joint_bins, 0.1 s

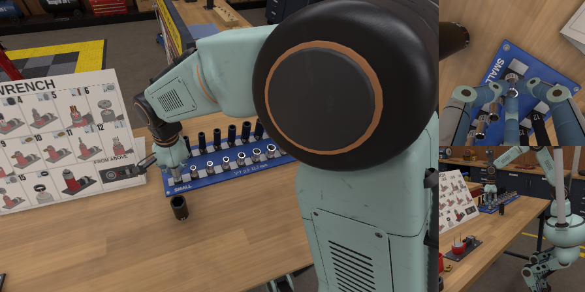R joints -25 16 103 -7 50 28, 420 198 51, 3 1 -100, 100 1 3, 11, tips 0 -13 146, 12 7 146, -12 7 146. Torso joints 179. Base. Camera 53 186 565, 62 -21 -76, -32 -95 0

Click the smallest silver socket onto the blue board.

127 125 126 127 135 120 40 128 123 128 132 130 128 124 130 128 128 128 128 128
